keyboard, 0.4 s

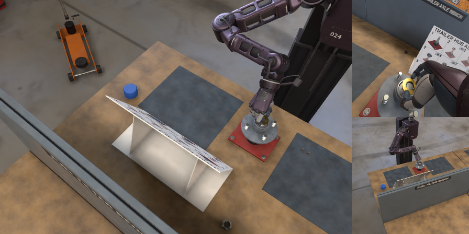R 307 837 534, 19 96 -20, -64 -3 -76, 20, tips 14 16 91, 14 61 92, 5 37 57, -8 35 50, -18 34 46. Base. Camera 974, 0 84 55, 100 0 0

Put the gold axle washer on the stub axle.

> d1 f13 w1 x5
